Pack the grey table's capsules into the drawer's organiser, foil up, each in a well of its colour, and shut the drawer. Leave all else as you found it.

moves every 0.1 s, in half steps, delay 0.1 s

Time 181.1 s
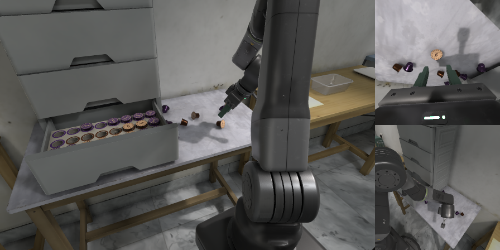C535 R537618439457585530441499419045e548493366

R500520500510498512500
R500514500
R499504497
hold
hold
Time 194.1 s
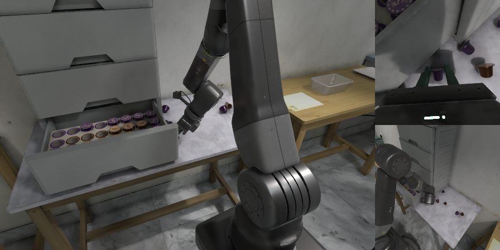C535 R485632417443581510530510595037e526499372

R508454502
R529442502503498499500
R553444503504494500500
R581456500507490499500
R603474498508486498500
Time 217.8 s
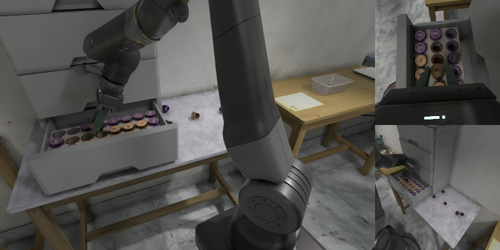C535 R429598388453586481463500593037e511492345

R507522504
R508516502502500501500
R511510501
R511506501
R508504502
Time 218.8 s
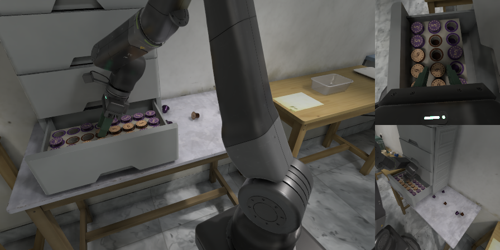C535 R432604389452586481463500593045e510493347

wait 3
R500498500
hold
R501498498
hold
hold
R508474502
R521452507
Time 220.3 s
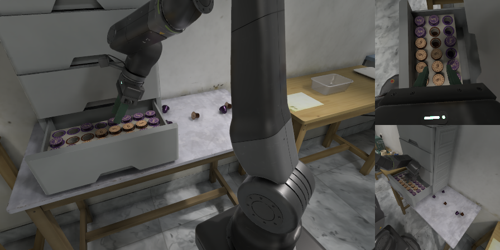C535 R448593395453587486464495593045e522488342

R620504551512502495500
R616512555513500493500
R612520562512500490500
R604530574509498487500
R593540584507498483500
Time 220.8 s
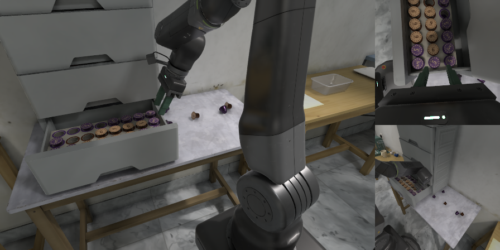C535 R480595409456590496465487593045e533486342

R577548593504496480500
R564552600503494477500
R554556606500494475500
R546558609498494474500
R537556597497494476500
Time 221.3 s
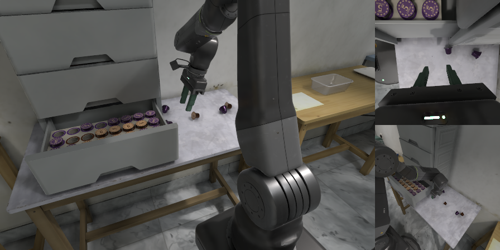C535 R500608435474596497459491591045e528494364

R529552581500496479500
R522548557501496485500
R514542533500498491500
R506524514
R503508504501500498500
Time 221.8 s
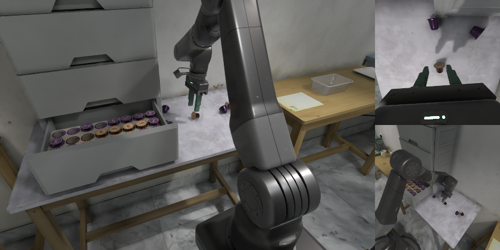C535 R508622454490599494455501589045e523507384

hold
hold
R498498499
hold
R498498499
R496498498
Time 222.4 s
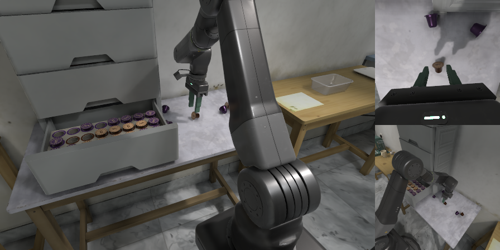C535 R508622455490599495454500589045e523507385

hold
hold
hold
R501518498
R500536500503500499500
R500540500
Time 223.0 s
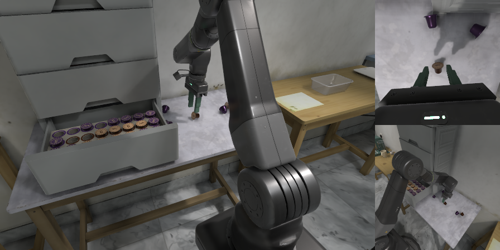C535 R507624454490599495454500589045e522508385

R501530498
R501520498500500500500
R501514498
R500506500
hold
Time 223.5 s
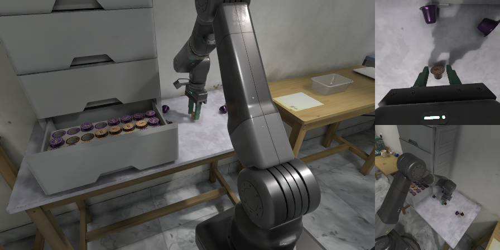C535 R507632455491599495454500589045e521511389

hold
R501498498500500500490
hold
hold
hold
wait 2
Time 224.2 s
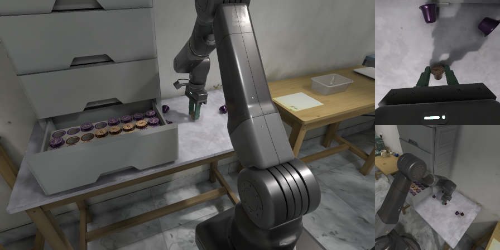C535 R507632455491599495454500589036e521511389

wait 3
R501500498
hold
hold
R502480496
R502460496500498500500
R505440491500488500500
R509436482500476500500
R515452472500460500500
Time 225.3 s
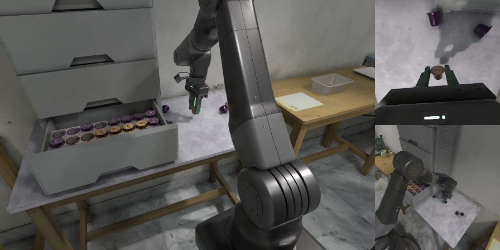C535 R508623454491599495449500586036e522508385

R519478465500448500500
R517508468500454500500
R511530479500470500500
R504542488498486499500
R500542496
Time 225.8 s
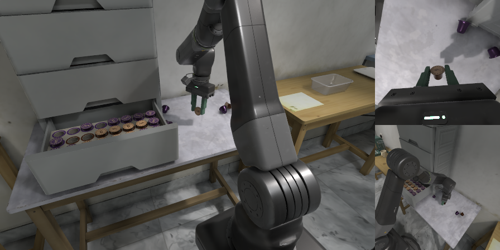C535 R512623447493599492422500563036e524504380

R501536498
R501530498
R501522498
R501514498502500501509
R501506498
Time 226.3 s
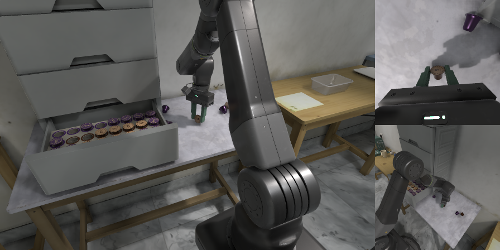C535 R512632447494599492422500562036e522508385

hold
R498500499
hold
hold
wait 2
R501476498501500498500
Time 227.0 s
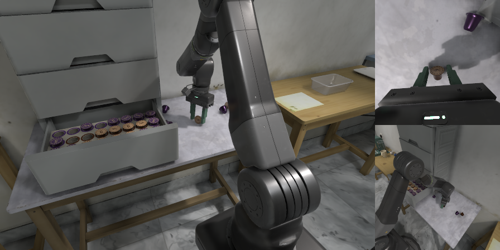C535 R512632446493599492422500562045e522508386

R501452498504500497500
R505438496515500492500
R509438496529498484500
R509456496538498475500
R507478499543498471500
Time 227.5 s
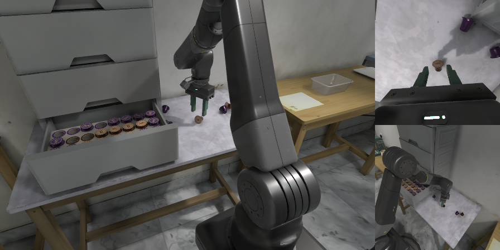C535 R513621446500600504421498562045e523501375

R499494502536498471500
R494502503525500475500
R495516502515500481500
R496524500510500490500
R500518500
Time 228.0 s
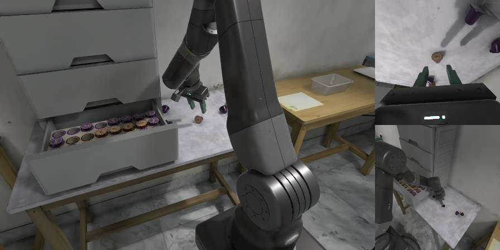C535 R512620447523592531420500560045e518499369

hold
hold
hold
R501518498
R501536498500502500500
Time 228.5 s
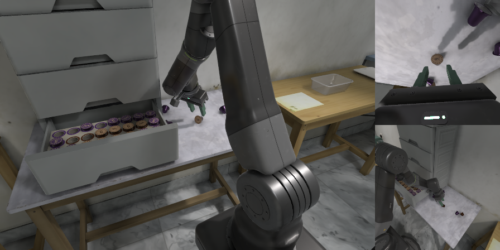C535 R512622447524591533420500560045e516501371

R501540498
R501532498500502500500
R501522498
R501514498
R501506498500500500500
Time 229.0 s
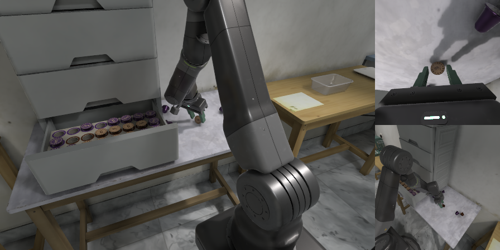C535 R512631447525591532421500561045e514504376

hold
R500498500500500500489
hold
R501500498
hold
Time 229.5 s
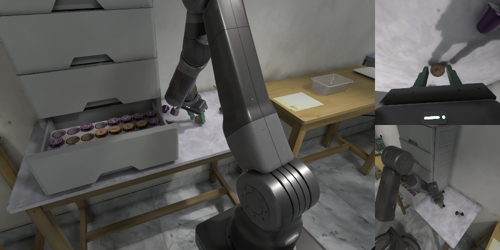C535 R512632447525591532421500561045e513505377

hold
hold
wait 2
R497474496
R494448490500502504500
R486428472498506512500
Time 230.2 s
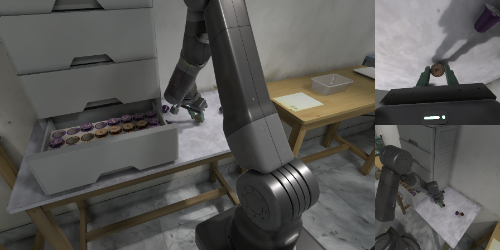C535 R512627446524592532422499562036e515502373

R475420453496508520500
R462416432496512529500
R451418417492516536500
R441424412488518539500
R429430412486520538500
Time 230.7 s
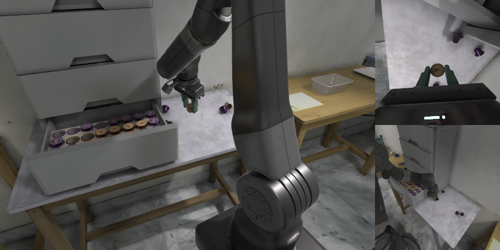C535 R502607430504597526431484570036e524491353

R417438417483520536500
R405448422478520533500
R395460430476518528500
R390468434475514525500
R385480439474512523500
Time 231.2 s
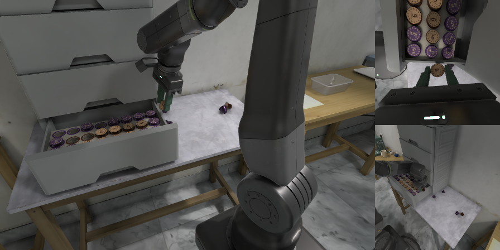C535 R477593409478597511450480584036e531486337

R382488441476510519500
R378496444477508517500
R379502447478506516500
R378508448480506516500
R380510449481504515500
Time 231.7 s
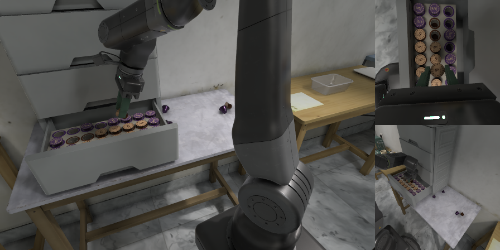C535 R445591394463592493459490591036e522488339

R392512456482504513500
R408516464484504512500
R436526475488502510500
R465534486492502507500
R485524494
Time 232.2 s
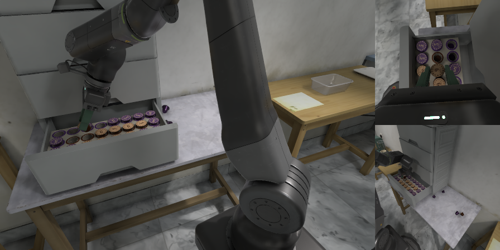C535 R420597384453586481463500593036e507494344

hold
hold
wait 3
R504498502
hold
hold
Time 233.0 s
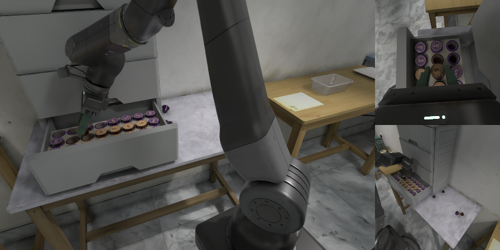C535 R420598384452586481463500593036e506494344

hold
R498498495
R495500493
R499512497
R508524502
R512524504
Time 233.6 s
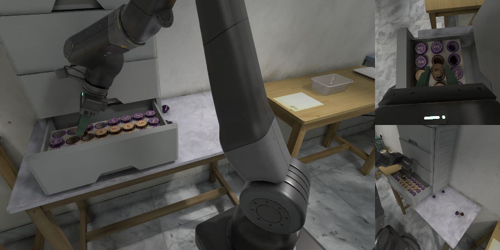C535 R419599383452586481463500593036e505494344

R512518504
R512510504
R512506504
R510502503
R506502501500500500508
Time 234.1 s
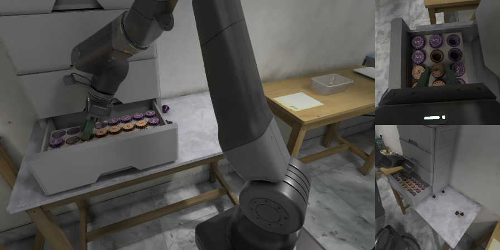C535 R421604384452586481463500593037e504495346

hold
R502500501
R502500501
hold
hold
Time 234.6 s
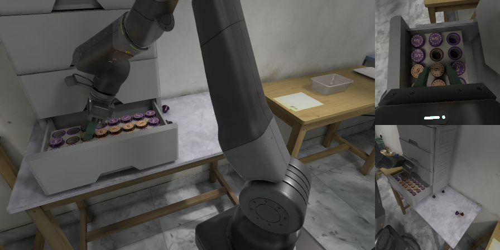C535 R422604385452586481463500593045e504495346

hold
hold
R508476502499500502500
R518454505
R544446515500500504500
R571454524502500510500
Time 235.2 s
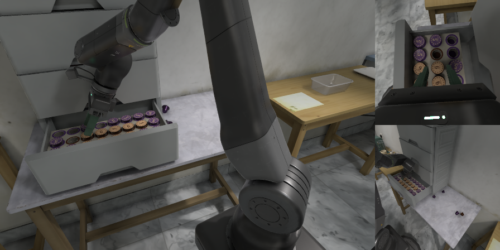C535 R424598386451585481463500593045e507494345

R595466535501500512500
R609478542501502512500
R614488545501502514500
R616494546501500514500
R615500548501500512500
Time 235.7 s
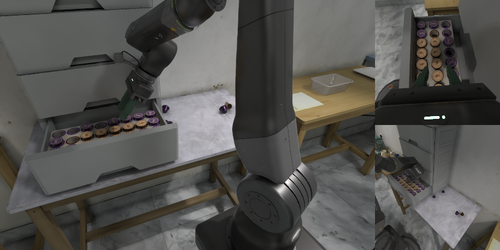C535 R452592397441579482465494593045e524488344

R611506550498502512500
R607518555495504513500
R600530563493504512500
R584544572489502512500
R561558580487500511500
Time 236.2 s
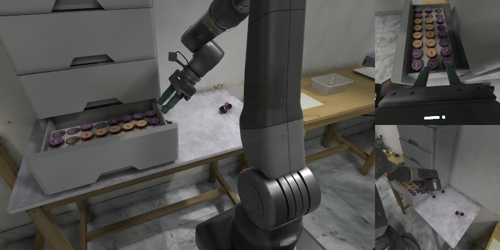C535 R483598414430569480468495595045e534491359

R529570586489498512500
R498574585489496512500
R472570573490496510500
R458560557494494508500
R463548535497496505500
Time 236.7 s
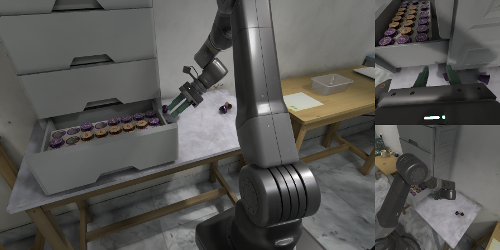C535 R483615434425559472465500594045e532507386

R474538518500498504500
R487520507
R497506501
hold
R501498498
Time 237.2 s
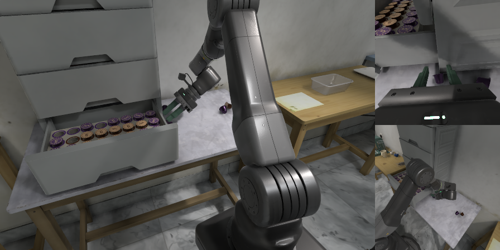C535 R478622438424557470463500593045e528516396

hold
hold
R499498497
R497498496
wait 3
R502518501
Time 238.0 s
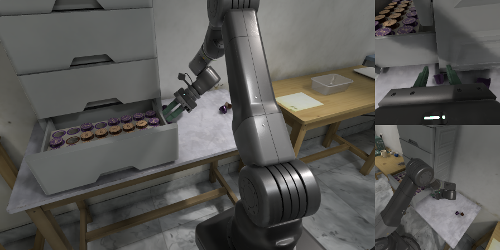C535 R478622438424557470463500593045e528515395

R504538502
R502542501
R501534498
R502524496
R501516498
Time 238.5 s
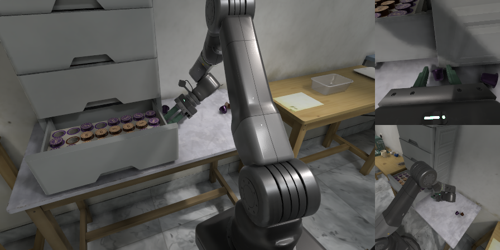C535 R478630439424557470463500593045e527520400

R499506497
hold
hold
R500500500500500500497
hold
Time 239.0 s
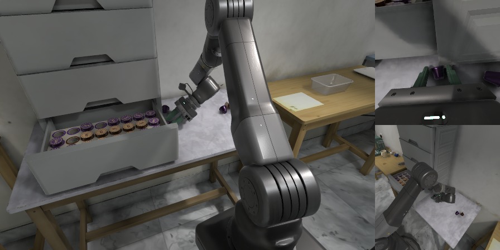C535 R478632438424557470463500593045e527522401

hold
R501498498500500500497
hold
R499498497500500500497
hold
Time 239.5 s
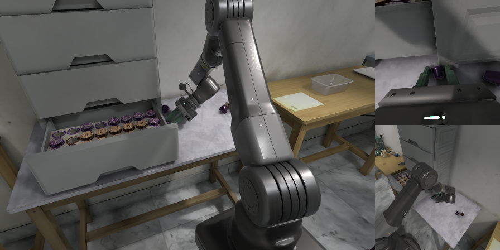C535 R478632438424557470463500593036e527522401

R501498498500500500497
hold
hold
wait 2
R501476498
R506452497501498498500
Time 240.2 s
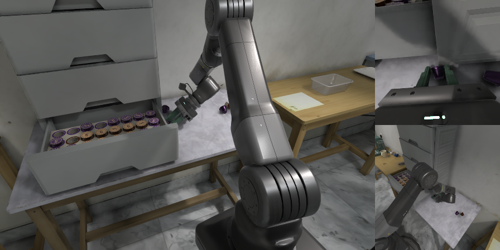C535 R478632438424557470463500593036e527522401

R532440492501490498500
R559442486501482498500
R587456481501476498500
R608474476501470498500
R618488475500466500500
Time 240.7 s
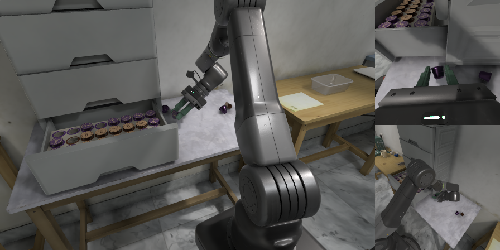C535 R493618435430559460450500587036e535514395

R613498474497466501500
R591516478497472501500
R560532485499482502500
R530542491499490502500
R509544496
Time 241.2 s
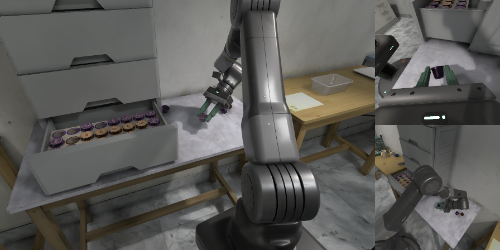C535 R517622430440557444432500573036e542520401

R501540498
R499534497
R499524497
R499514497501500498509
R498506499
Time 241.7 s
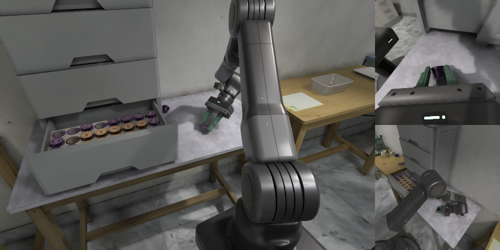C535 R518631430441557443431500572036e542525406

R498502499
hold
R501500498
hold
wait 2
R499474497
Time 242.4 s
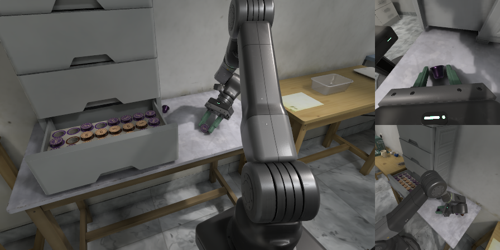C535 R518632430441557443431501572045e542525406

R499452497505500496500
R499442497520498484500
R499446497534496471500
R499460497545496458500
R501478498553494451500
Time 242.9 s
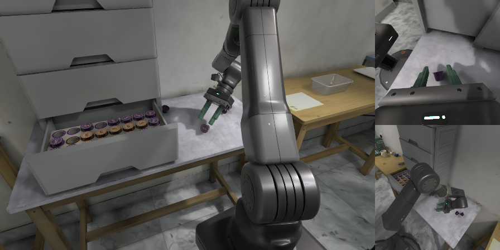C535 R518621430449571451430499571045e539512394

R501488498556494451500
R501492498554494450500
R503496499554492450500
R502500501553492451500
R500502500544494460500
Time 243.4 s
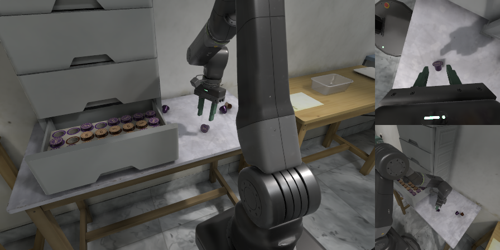C535 R518618430497600499424498565045e528494363

R500506500532496470500
R500518500522498480500
R501524498514498487500
R501516498
hold
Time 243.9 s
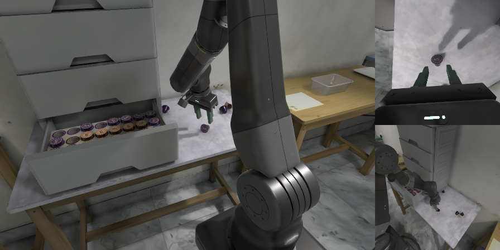C535 R518621430518596522422500563045e523494361

R503500499
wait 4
R501500498
hold
hold
hold
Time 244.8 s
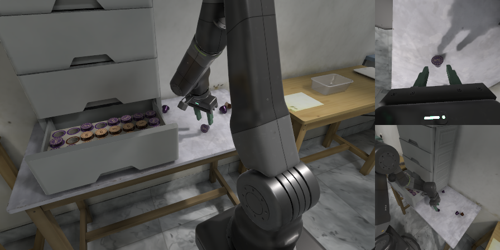C535 R518622431518596522422500563045e522495362

R501518498
R501536498
R500540500
R498532499503500499500
R499522497
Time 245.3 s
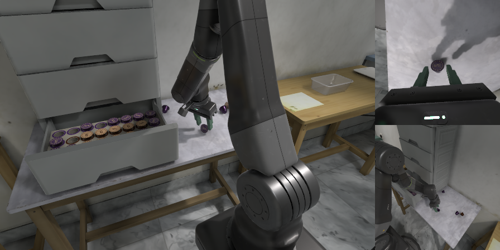C535 R518629431518596523422500563045e520497366

R501512498
R503506499
hold
hold
R499498497500500500490
hold
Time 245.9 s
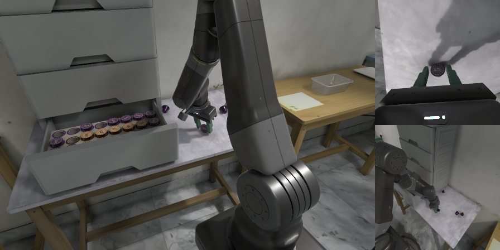C535 R518632430519595523422500563045e519499369

R500500500
hold
hold
hold
R497476496500496500500
